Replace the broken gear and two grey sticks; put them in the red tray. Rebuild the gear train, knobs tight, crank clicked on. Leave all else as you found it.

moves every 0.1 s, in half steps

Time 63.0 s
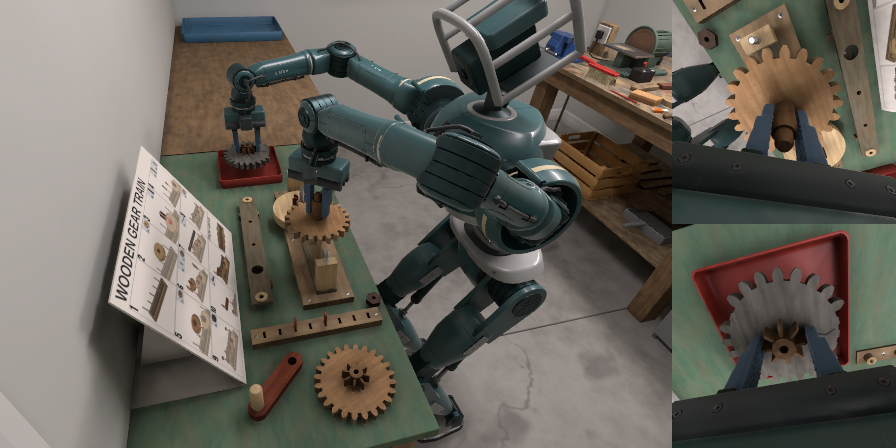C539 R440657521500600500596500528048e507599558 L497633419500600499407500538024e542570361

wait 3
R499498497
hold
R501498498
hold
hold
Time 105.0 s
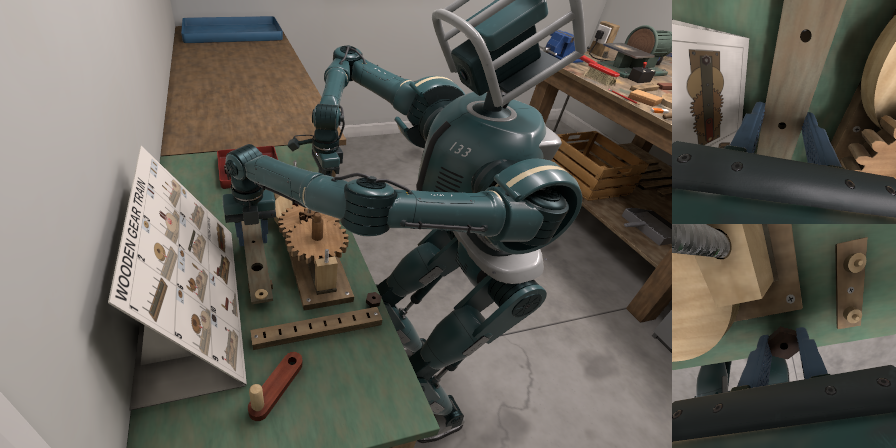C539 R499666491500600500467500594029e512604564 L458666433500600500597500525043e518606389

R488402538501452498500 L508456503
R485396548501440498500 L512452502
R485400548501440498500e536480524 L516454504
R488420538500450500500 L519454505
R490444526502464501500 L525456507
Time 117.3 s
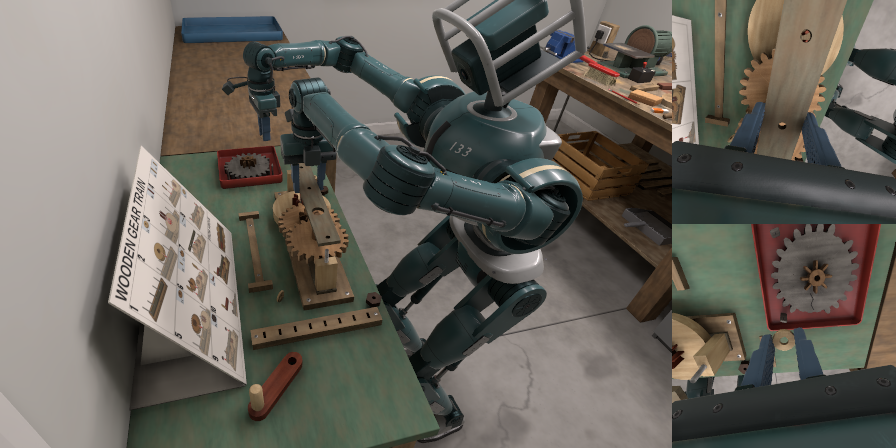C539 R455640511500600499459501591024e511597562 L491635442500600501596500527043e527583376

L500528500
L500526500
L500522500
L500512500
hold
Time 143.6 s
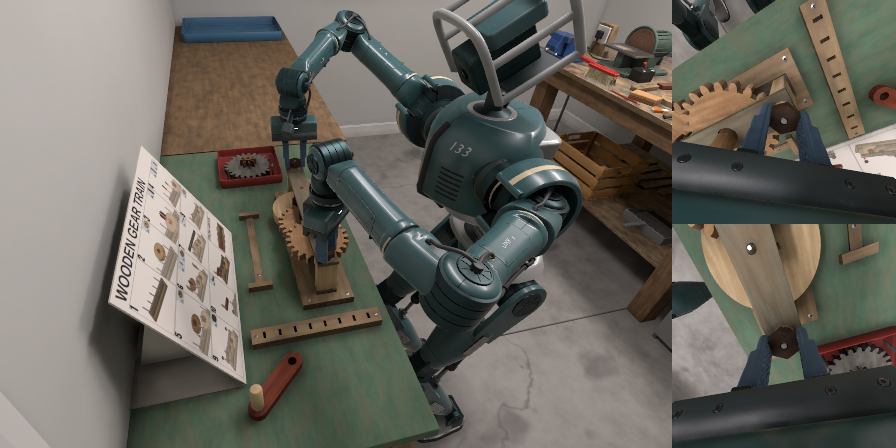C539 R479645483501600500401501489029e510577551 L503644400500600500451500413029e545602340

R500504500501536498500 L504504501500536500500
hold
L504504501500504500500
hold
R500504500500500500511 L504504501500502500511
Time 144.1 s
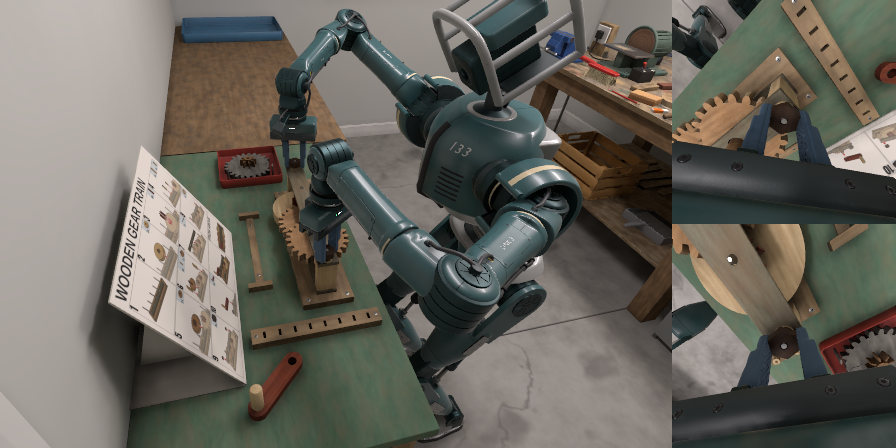C539 R479645483501600500400501505029e510577550 L503644400500600500438500421029e545603340

hold
hold
hold
R500500500501492498500 L500500500500490500500
R500500500500450500500 L500500500500450500500
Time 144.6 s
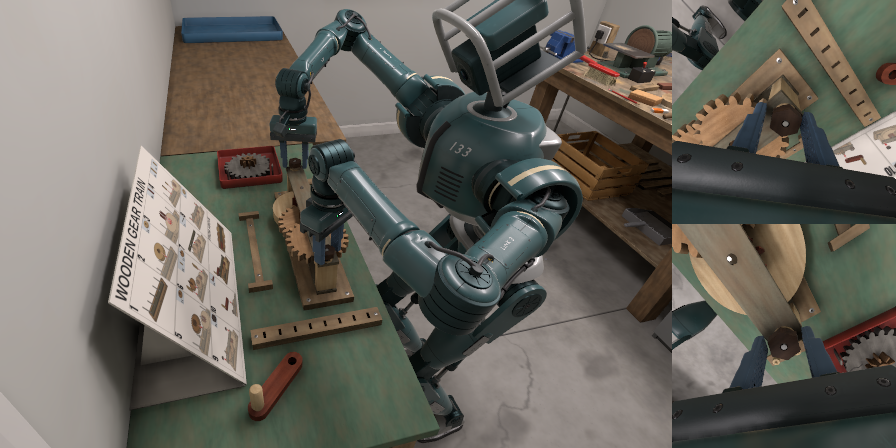C539 R479645483501600500400501503040e510577550 L503644400500600500440500420040e545603340

R498500499500404500500 L498500499500406500500e505486498
R499500502500382500500 L500500500500382500500
R499502502500378500500e495512502 L500498500500376500500
R500502500500376500500 L500500500500376500500
R500500500500376500500 L498500499500376500500
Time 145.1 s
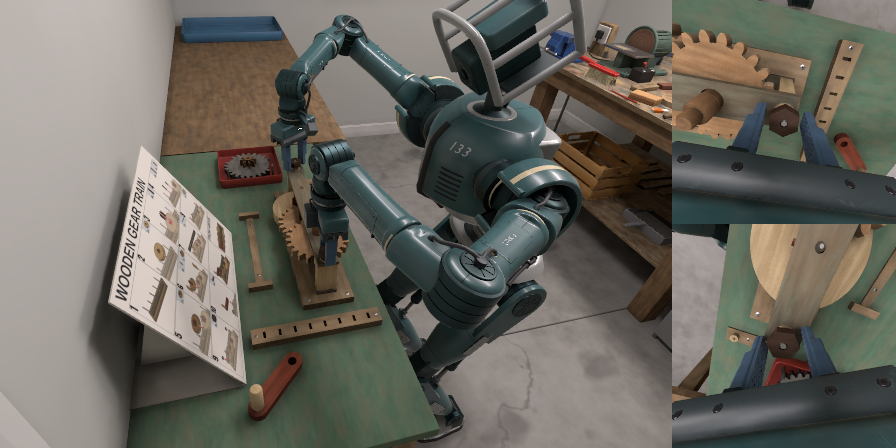C539 R479645483501600501443501418040e508581551 L503644400500600500534500406040e546600340

R500500500500376500500 L500500500500376500500e504484499
R499500502500376500500 L500500500500376500500
R500500500500376500500 L500500500500376500500
R498500499500376500500e499512504 L500500500502376501500e506484500
R498500499500376500500 L500500500502376501500
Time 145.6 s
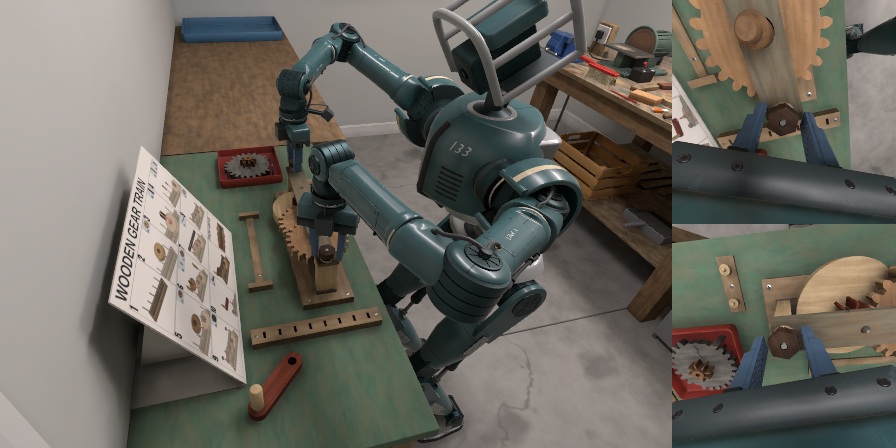C539 R479646483499600501550501413040e507586553 L503644400500600500599500490040e547596340

R500500500500376500500 L500500500500376500500
R500500500500376500500e498514506 L500500500500376500500
R500502500500378500500 L500500500500376500500
R500500500500376500500 L500500500500376500500e506478502
R500500500500376500500 L500500500500376500500
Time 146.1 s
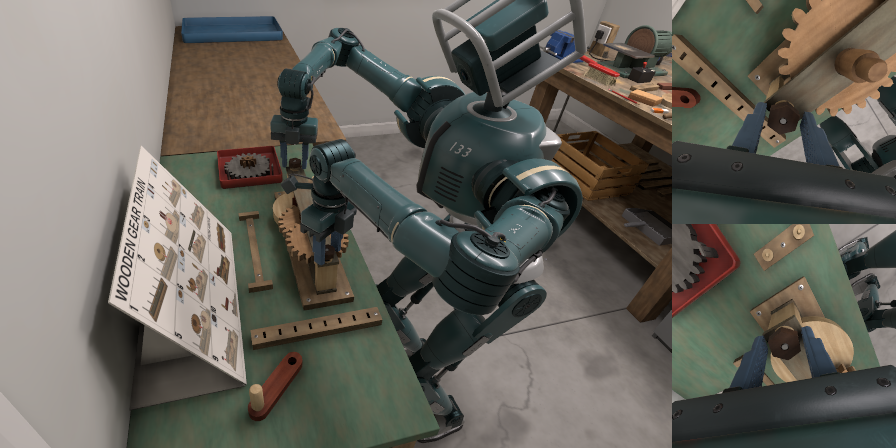C539 R479645483498600500600502507040e506590554 L503644400500600500552500585040e548592340

R500500500500376500500e499510504 L500500500500376500500
R500500500500376500500 L500500500500378500500
R501500498501376498500 L500498500500378500500
R500500500501376498500e496510501 L500500500500376500500e504478506
R500500500500376500500 L500500500500376500500
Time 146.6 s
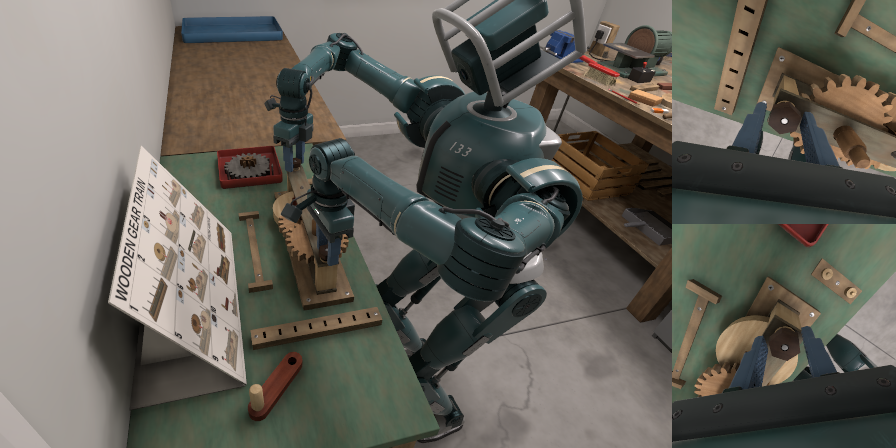C539 R479645483500600499537501593040e506593554 L503644400500600500446500584040e549587341

R500500500500380500500 L500500500500378500500
R500502500500392500500e498506499 L500500500500392500500
R500502500500412500478 L500500500500412500478e504482506
R500498500500448500500 L500500500500448500500
hold
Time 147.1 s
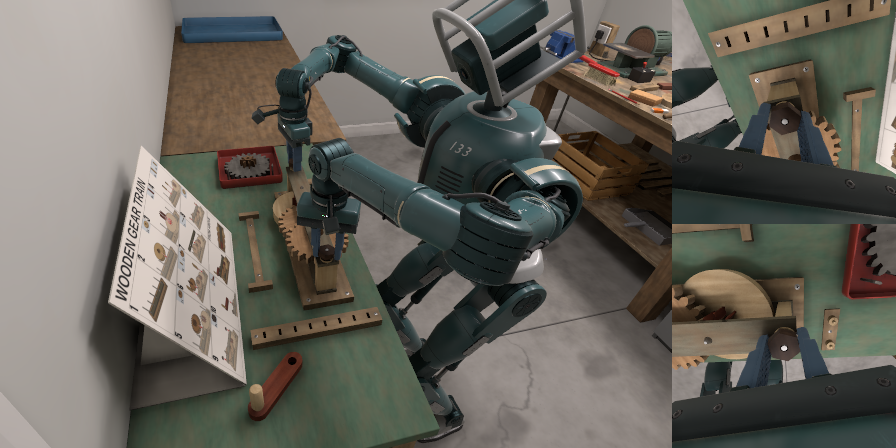C539 R479645483501600498455502589030e505594554 L503644400500600500401500515030e550583343

R499500502
R499500502500508500500 L503500499500508500500
R499500502500548500500 L503500499500548500500
R499500502500592500500 L503502499498592499500
R500500500500616500500 L502502501498616499500
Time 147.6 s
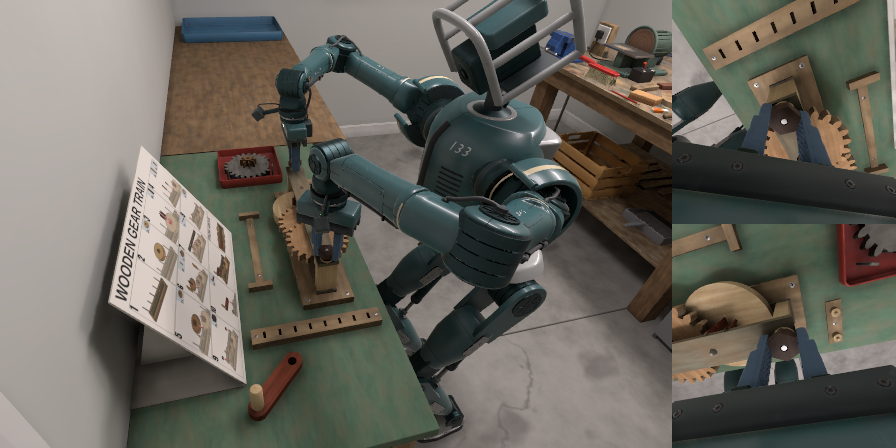C539 R479645483500600498484502599029e505594555 L503644400500600499410500545029e550585342

R500500500500620500500e504486499 L502502501500622500500
R500500500500618500500 L500502500500622500500
R500500500500618500500 L500502500498620499500e497514497
R498500499500618500500 L500502500500620500500
R498500499500618500500e503484497 L502502501500620500500
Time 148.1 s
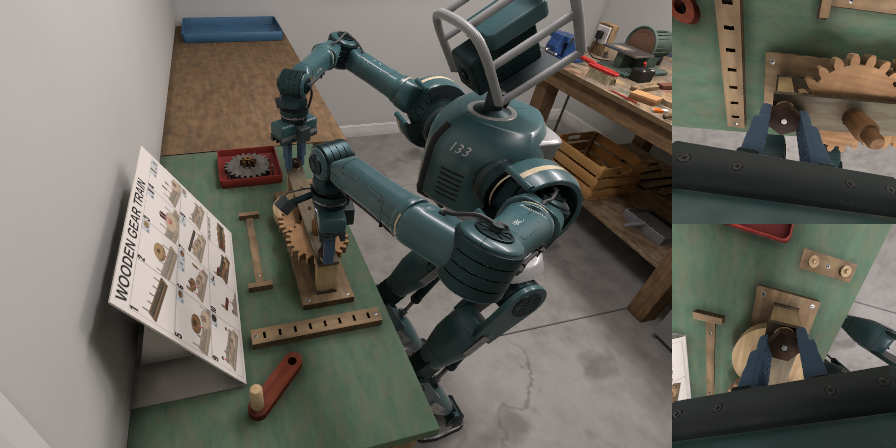C539 R479646483499600499579501561029e506592554 L503644400499600500497500600029e549589341

R499500497500618500500 L502502501500620500500
R499500497499620502500 L501502503500620500500
R498500499499618502500e502486494 L501502503500618500500
R496500499500618500500 L501502503500618500500
R496500499500620500500 L501502503500620500500
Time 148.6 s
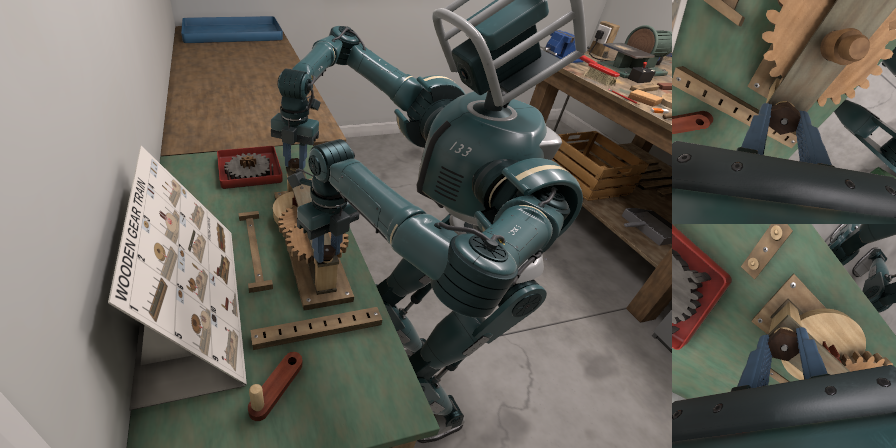C539 R479646483499600500592501460029e507588554 L503644400500600501586500551029e548594340

R496500499499620502500e501484492 L501502503500620500500e498510499
R496500499501618503500 L501502503500620500500
R496500499501618503500 L503502503500620500500
R496500499501620503500e503484492 L503502503500620500500
R496500501502620501500 L503502503500618500500
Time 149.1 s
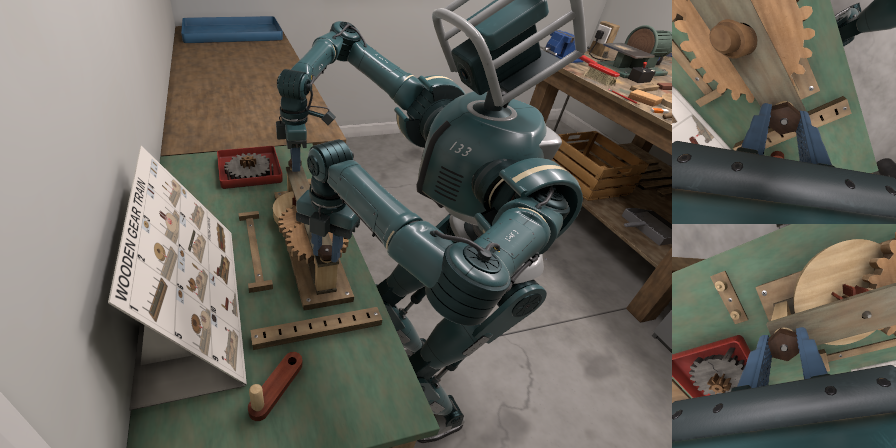C539 R479646483500600501508501400029e508584552 L503644400500600500585500448029e547598340

R496500501502618501500e505480493 L504502501500620500500
R496500501502618501500 L504502501500620500500
R496500501502618501500 L504502501500620500500
R496500501502620501500e506482494 L504502501500618500500e498508499
R497500501502620501500 L504502501500618500500
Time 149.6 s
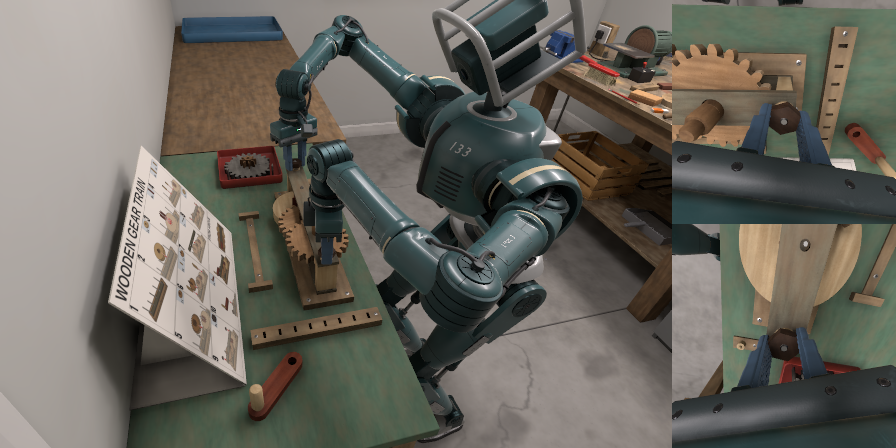C539 R479646483501600500416501445029e509580551 L503644400500600500495500400029e546601340

R497500501502614501500 L504502501500614500500
R497500501502592501500 L504502501500594500500
R499500502500566500500e506484496 L504502499500566500500
R499500502500534500500 L504502499500536500500
R499500502503512499500
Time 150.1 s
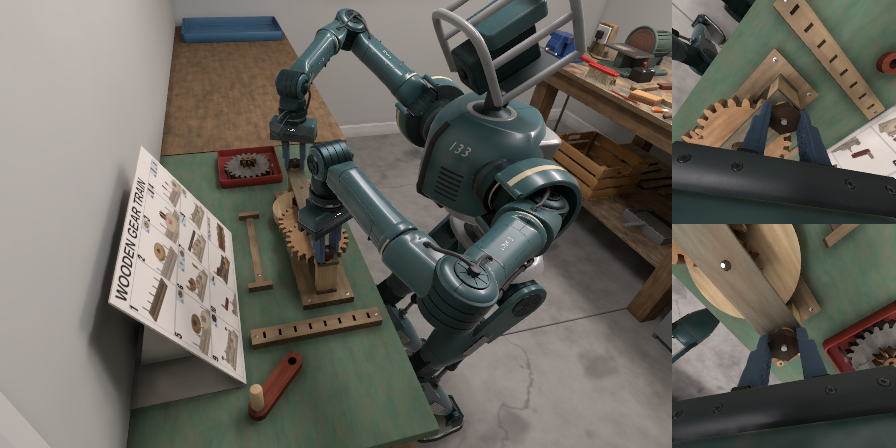C539 R479646483501600499401501513029e510576550 L503644400500600500430500428029e545603340

hold
hold
R499500502500500500511 L504502499500500500511
hold
hold
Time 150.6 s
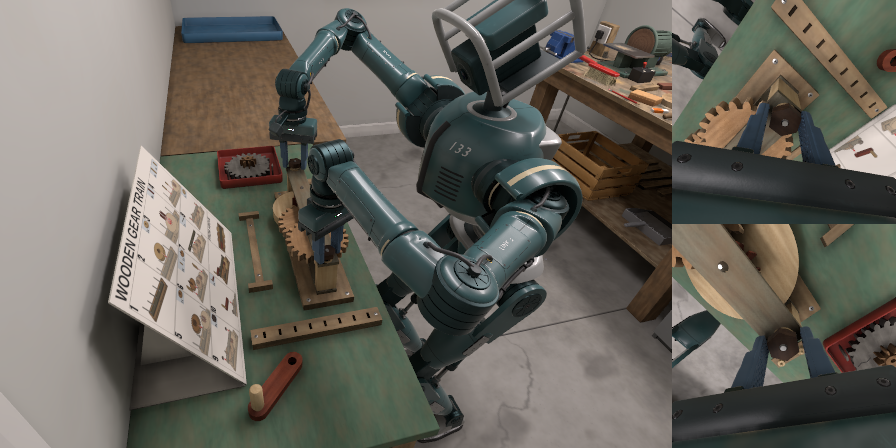C539 R479646483501600499401501515040e510577550 L503645400500600500429500429039e545603340

L500500500500498500500
R500500500501490498500 L497500501500490500500
R500500500500450500500 L499500502500450500500
R500500500500406500500 L500500500500406500500e505486498
R499502502500382500500 L500500500500382500500
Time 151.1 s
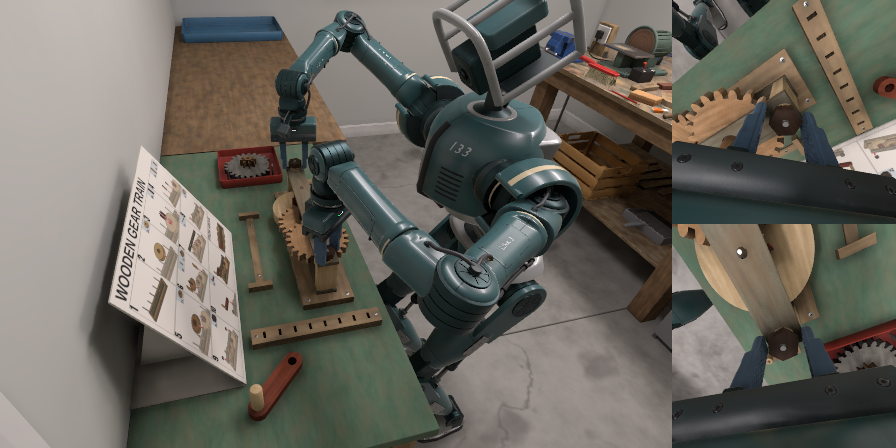C539 R479646483501600500402501480040e510578551 L503645400501600500458500409040e545602340

R499500502500376500500 L500500500500376500500
R500500500500376500500e494514504 L500500500500376500500
R500500500500376500500 L500500500500376500500
R500500500500376500500 L500498500502376501500e507484498
R500500500500376500500 L500500500502376501500
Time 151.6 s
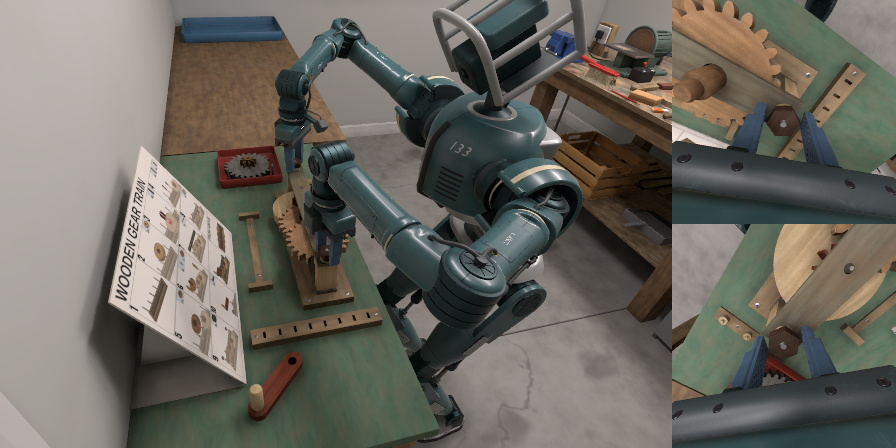C539 R479646483501600501475501403040e508583552 L503645400500600500563500422040e546599340

R500500500500376500500e497512503 L500500500500376500500
R500500500500376500500 L500500500500376500500
R498500499500376500500 L498500499500376500500e504482501
R498500499500376500500 L500500500500376500500
R500500500500376500500 L500500500500376500500
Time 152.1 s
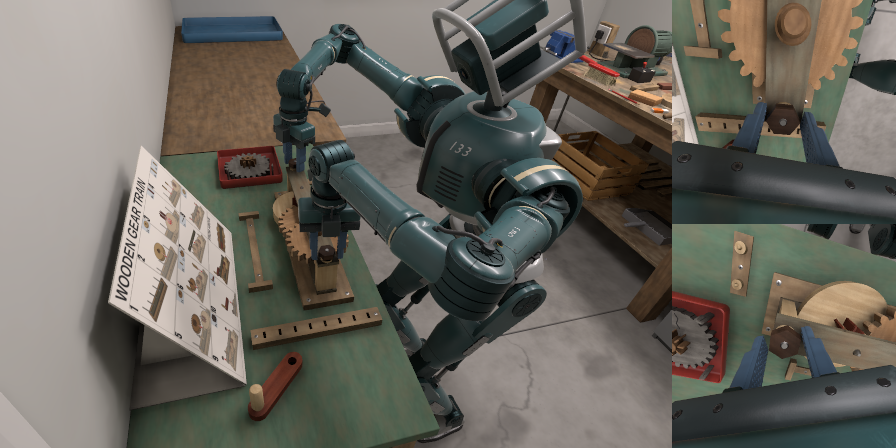C539 R479646483499600501577502436040e507587553 L503645400500600500597500524040e547595340

R500502500500376500500e500512506 L500500500500376500500
R500500500500376500500 L500500500500376500500e506480502
R500500500500376500500 L500500500500376500500
R500500500500376500500 L500498500500376500500
R500500500501376498500e498514506 L500500500500376500500
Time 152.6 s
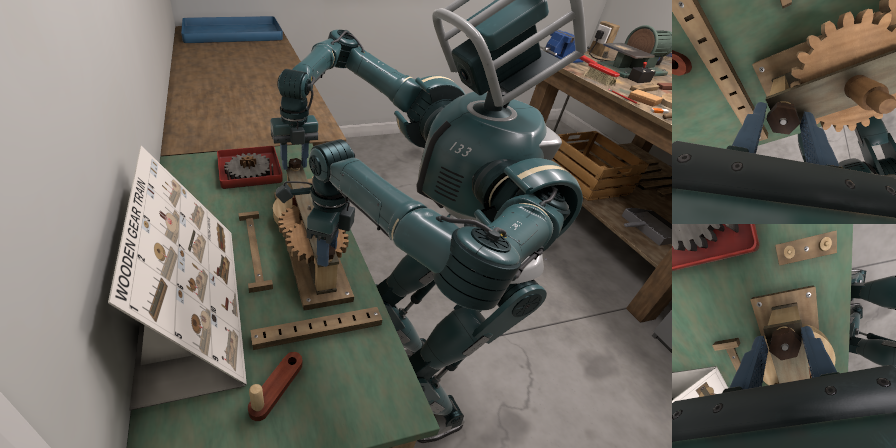C539 R479646483498600499591502541040e506591554 L503645400500600500521500598040e548591340

R500500500501376498500 L500500500500376500500e504478506
R500500500500376500500 L500500500499376502500
R500500500500376500500e497508501 L500500500500376500500
R500500500500378500500 L500500500500380500500
R500500500500392500500 L500500500500392500500
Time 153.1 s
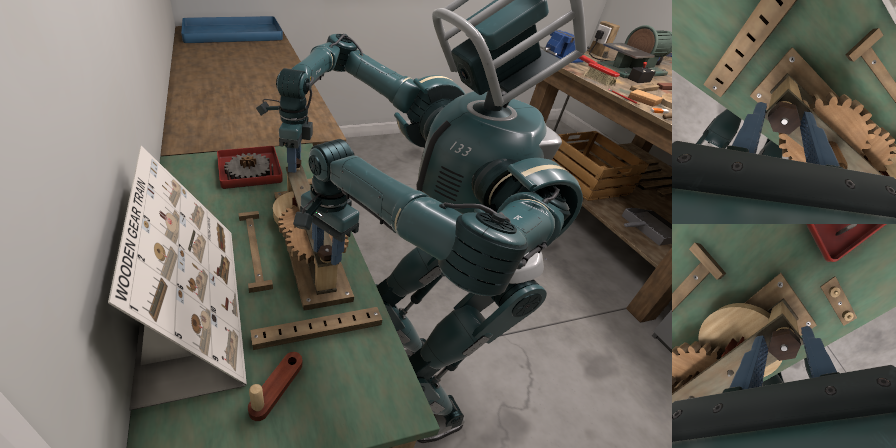C539 R479646483500600498503502600040e505594554 L503645400500600499422501562040e549586342

R500500500500414500478 L500500500500412500478
R500500500500450500500 L500500500500448500500
R500500500500480500500
hold
R499500502500508500500 L501500498500510500500
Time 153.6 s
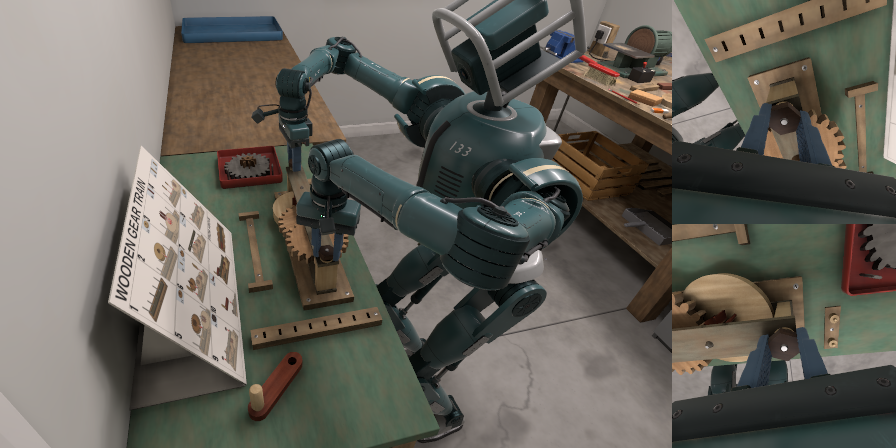C539 R479646483500600498462502593029e505595555 L503645400500600499403500525030e549584342

R499500502500552500500e503488499 L501500498500550500500e503502499
R500502500500598500500 L501500498500596500500
R500502500500620500500 L501500498500620500500
R500502500500624500500e503488499 L500500500500624500500
R500502500500624500500 L500500500500624500500
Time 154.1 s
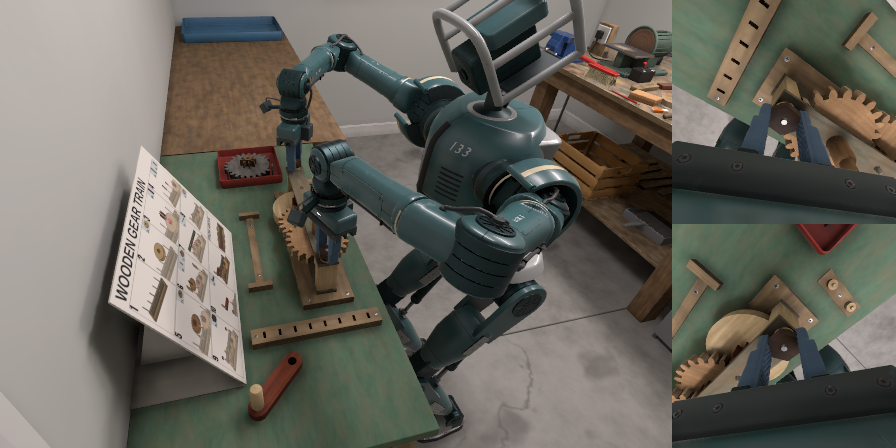C539 R479646483499600499539502592029e506593555 L503645400500600500449500586029e549588341

R500502500500624500500 L500500500500624500500
R501502498500624500500e503486497 L500500500500624500500
R499502497500624500500 L500500500500624500500
R499502497500624500500 L499500502500624500500e496512499
R499502497499624502500 L499500502500624500500
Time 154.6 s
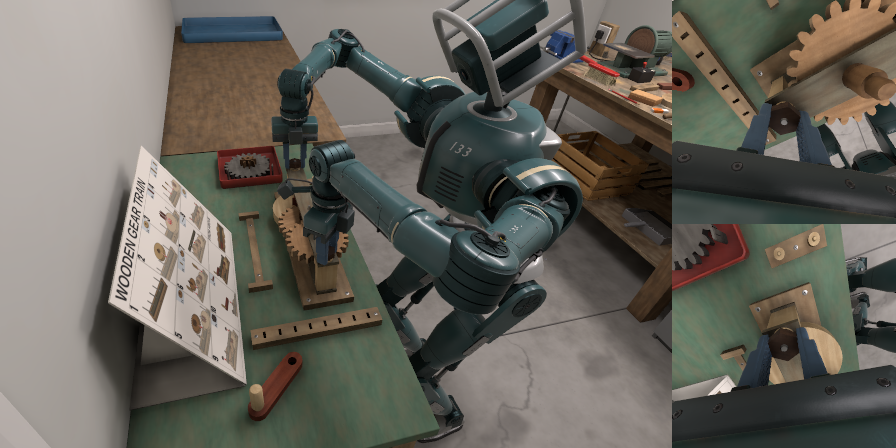C539 R479646483499600500600501505029e506590554 L503645400500600500555500583029e548593340

R497502497499626502500e502484494 L501500503500626500500
R497502497499626502500 L501500503500626500500
R496502499499624502500 L501500503500624500500
R496502499499624502500e503482492 L501500503500624500500e496510499
R496502499499624502500 L503500503500624500500
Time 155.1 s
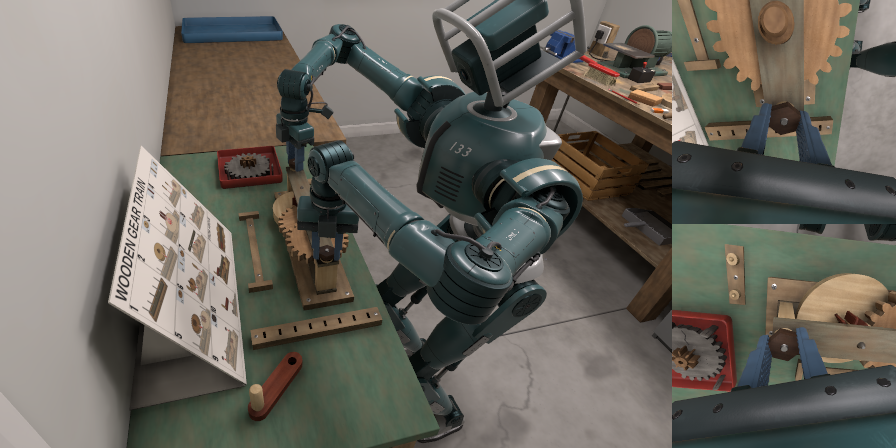C539 R479646483500600501547501412029e507586553 L503645400500600501599500486029e547597340

R494502498501624503500 L503500503500624500500
R496502501501624503500e503484492 L503500503500624500500
R496502501501624503500 L503500503500626500500
R496502501502624501500 L504500501500626500500
R496502501502626501500e505480491 L504500501500624500500e498508499
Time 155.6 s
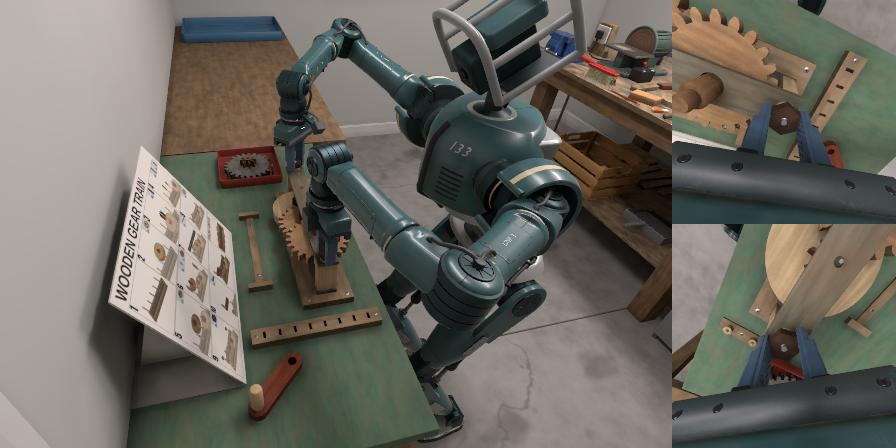C539 R479646483501600501442501419029e508582552 L503645400500600500530500405029e546601340

R496502501502626501500 L506500502500624500500
R497502501502622501500 L506500502500622500500
R497502501502608501500e506480494 L504500501500608500500
R497502501502588501500 L504500499500588500500
R499502502503552499500 L504500499500552500500
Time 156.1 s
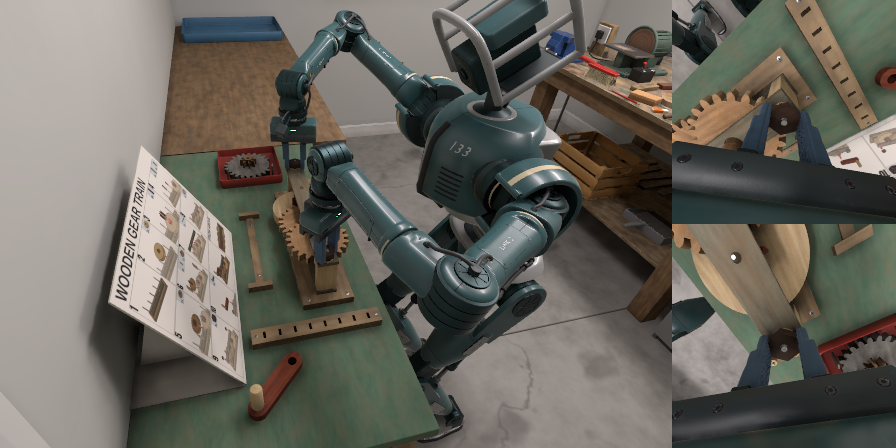C539 R479646483501600499400501506029e510577550 L503645400500600500437500423029e545603340

hold
hold
R499502502500500500500
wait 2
R499502502500500500511 L504500499500500500511
hold
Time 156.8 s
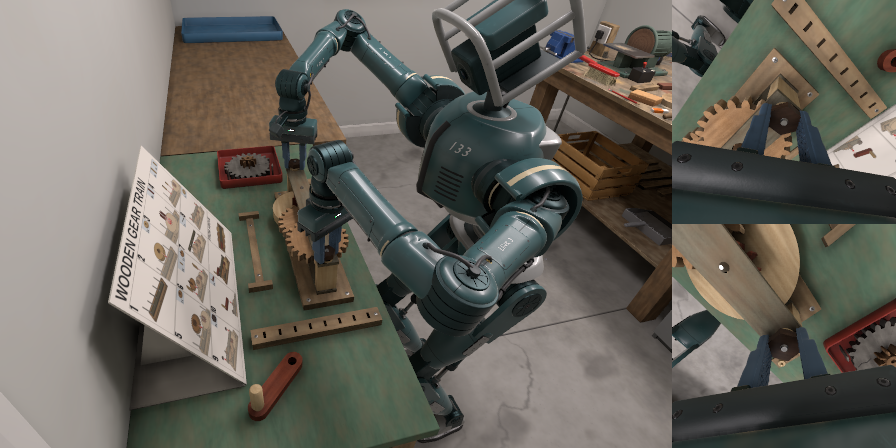C539 R479646483501600500401501515032e510577550 L503645400500600500430500429033e545604340

hold
hold
R500500500500490500500 L500500500500492500500
R500498500500450500500 L500500500500450500500
R500498500500404500500 L500502500500404500500e501486503
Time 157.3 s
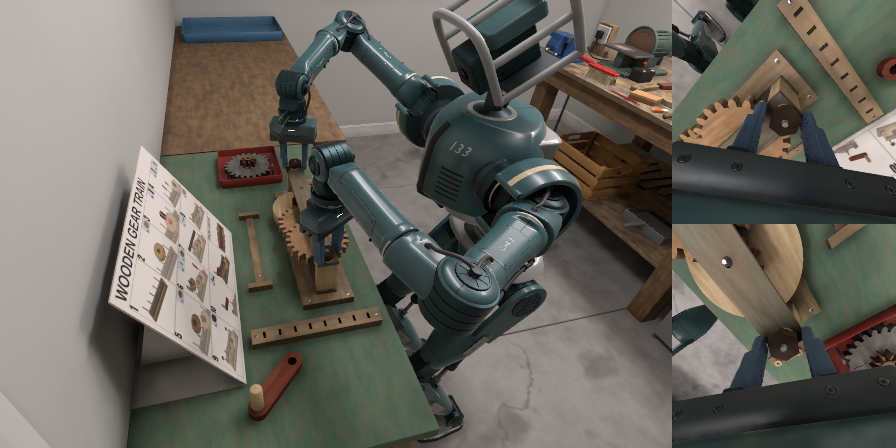C539 R479646483501600500400501500040e510578551 L503645400500600500441500419040e545603340

R499500502500382500500 L500502500501380498500
R499502502502376501500e493514502 L500500500501376498500
R500500500502376501500 L500500500500376500500
R500500500500376500500 L500500500500378500500
R499500502500376500500e496516505 L500500500500376500500e504484499
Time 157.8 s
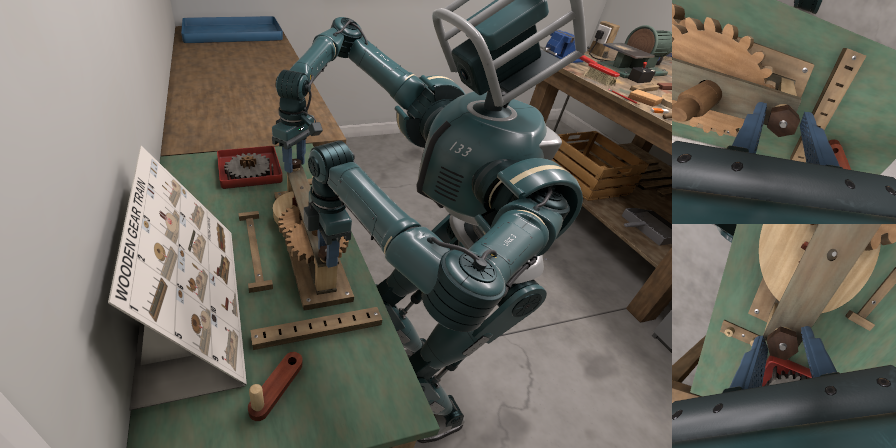C539 R479646483500600501454501411040e508583552 L503645400500600500545500411040e546600339

R500500500500376500500 L499500502500376500500
R500500500500376500500 L500498500500376500500
R500500500500376500500e497514503 L500500500500376500500e504484501
R498500499500376500500 L498500499500376500500
R498500499500376500500 L500500500500376500500
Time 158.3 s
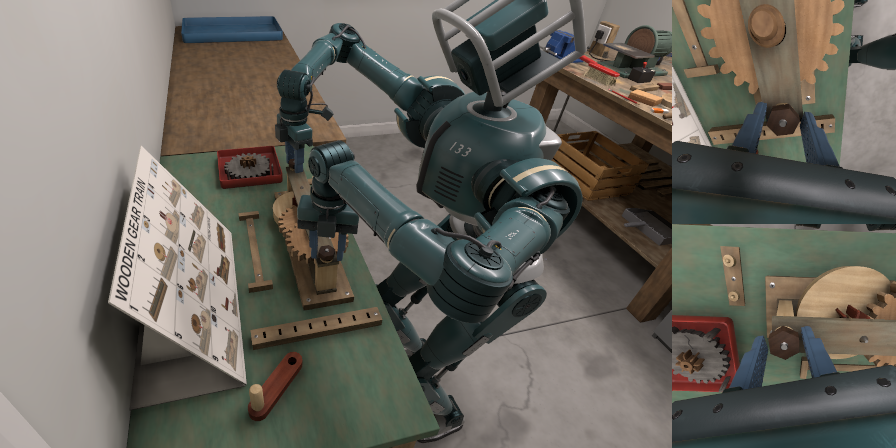C539 R479646483499600501561501420040e507586553 L503645400500600500600500502040e547596340

R500502500500378500500e498514506 L500500500500376500500
R500500500500376500500 L500500500500376500500
R500500500500376500500 L500498500499378502500e505478504
R500500500500376500500 L500500500500376500500
R500500500500376500500e499506502 L500500500500376500500
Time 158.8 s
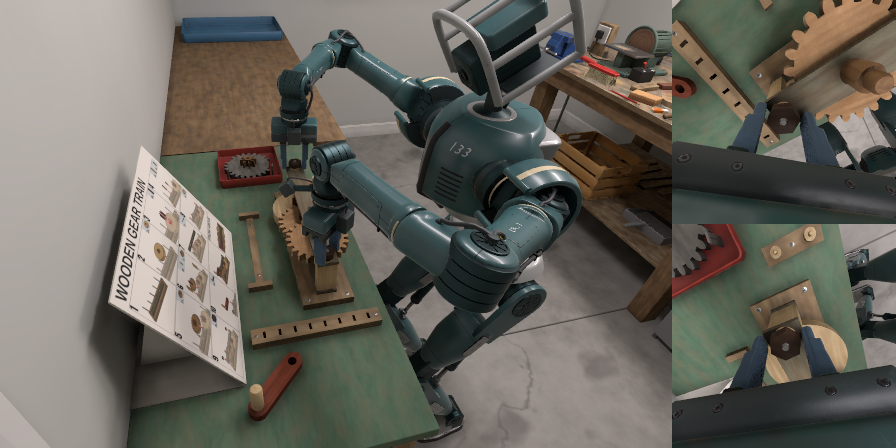C539 R479646483498600499598502520040e506591554 L503645400499600500542500591040e548592340

R500500500500376500500 L500500500500376500500
R500500500500376500500 L500500500500376500500
R500500500500376500500 L500500500500376500500e504478506
R500500500500376500500 L500500500500376500500
R502500501502380501500e496508499 L500498500499380502500
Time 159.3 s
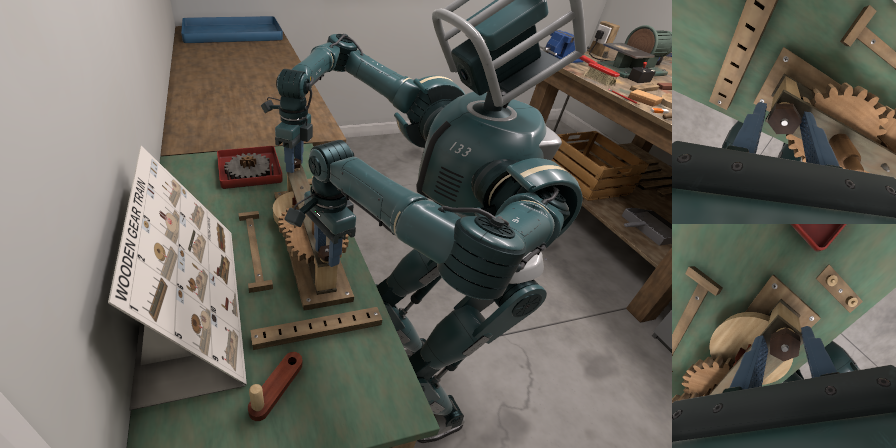C539 R479646483500600498535502593040e506594555 L503645400500600499445501584040e549587341

R500500500502392501500 L500500500500392500500
R501500498500412500478 L500500500500412500478
R500502500500448500500 L500500500500448500500
hold
hold
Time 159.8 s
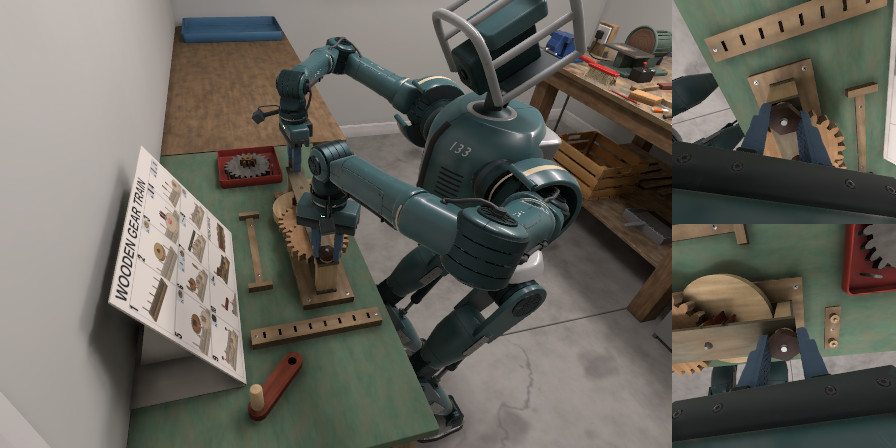C539 R479646483500600498462502593030e505595555 L503645400500600499403500524030e549585342

R499500502501508498500 L503500499500510500500
R499500502500550500500e503490499 L503500499500550500500
R500500500500596500500 L503500499500596500500
R500500500500620500500 L503500499500620500500e500514494
R500500500500624500500 L500500500498626499500
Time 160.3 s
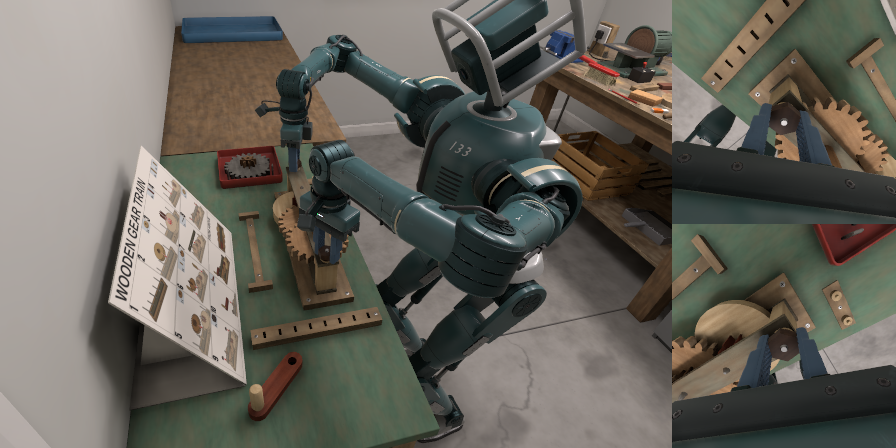C539 R479646483500600498518502598029e505594555 L503645400500600500431500572029e549587341

R500500500500624500500e503484497 L500500500498626499500
R500500500500624500500 L500500500498626499500
R498500499500624500500 L500500500498626499500
R499500497500624500500e501488496 L500500500498624499500
R499500497500626500500 L502500501498624499500
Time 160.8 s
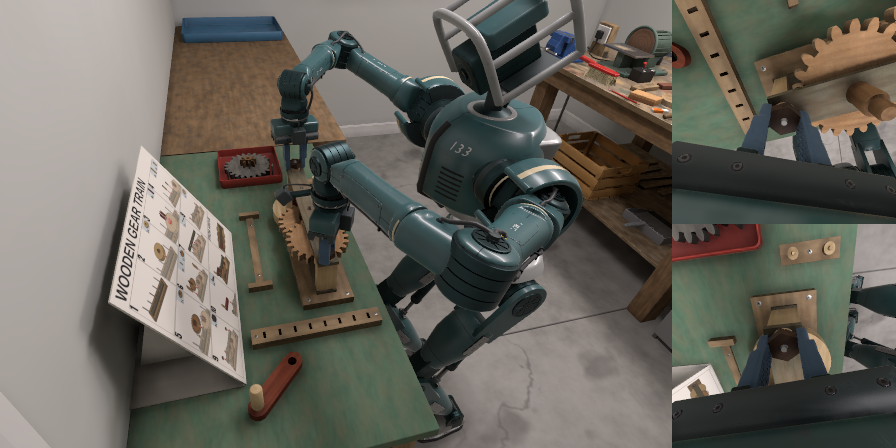C539 R479646483499600499596501527029e506591554 L503645400499600500535500594029e548592340

R499500497500624500500e502482494 L501500503498624499500
R496500499500624500500 L501500503498626499500
R496500499499624502500 L501500503500626500500
R496500499499626502500e503484492 L501500503500626500500e498510499
R496500499499624502500 L501500503500624500500
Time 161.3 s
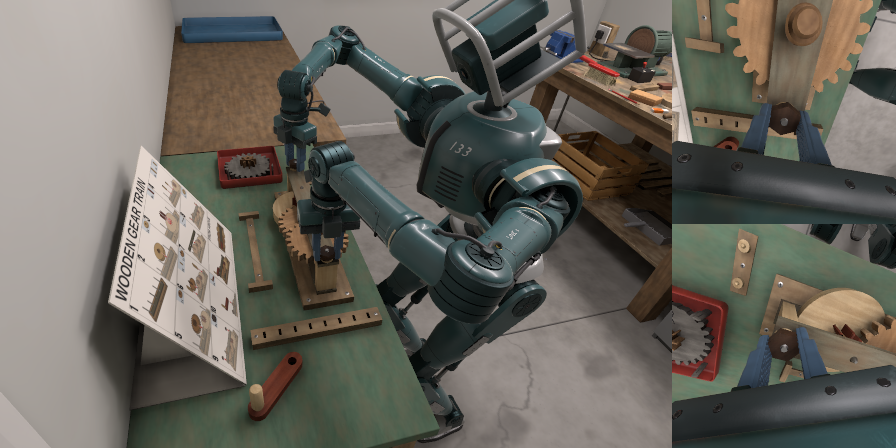C539 R479646483500600501566501425029e507587553 L503645400500600501600500509029e547596339

R496500499499624502500 L503500503500624500500
R496500499501624503500e503482492 L503500503500624500500
R496500501502626501500 L503500503500624500500
R496500501502626501500 L503500503500626500500
R496500501502624501500e505480493 L504502501500626500500e497510501
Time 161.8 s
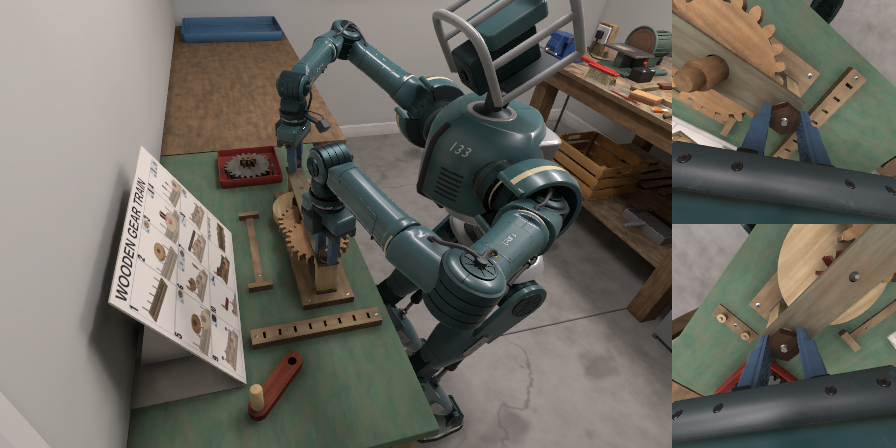C539 R479646483501600501460501408029e508584552 L503645400500600501551500414029e546600340

R496500501502624501500 L504502501500624500500
R497500501502626501500 L504502501500624500500
R497500501502622501500e506480494 L504502501500622500500
R497500501502606501500 L504502501500610500500
R497500501500586500500 L504502499500590500500
